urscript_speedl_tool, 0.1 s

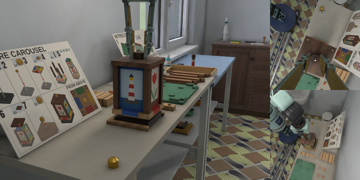R 14 135 960, 0 100 0, -98 0 18, 34. Camera 384, 0 27 96, 100 0 0

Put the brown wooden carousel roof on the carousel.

speedl(in_tool([-0.001, 0.000, 0.013, 0.00, 0.00, 0.00]), a=5)
rq_move(183)
